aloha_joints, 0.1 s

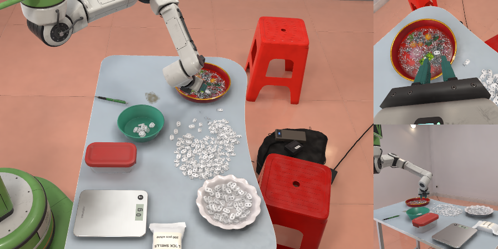R joints 3 96 117 108 -49 -88 52, 748 -287 82, 70 9 -71, 12 -99 0, 29. Torso joints 308. Camera -227 -1106 1182, 52 46 -72, 70 -72 4
[0.058, 1.675, 2.039, 1.879, -0.851, -1.532, 0.913, 0.31, 0.308]

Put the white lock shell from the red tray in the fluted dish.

[0.052, 1.670, 2.044, 1.863, -0.843, -1.516, 0.925, 0.31, 0.308]
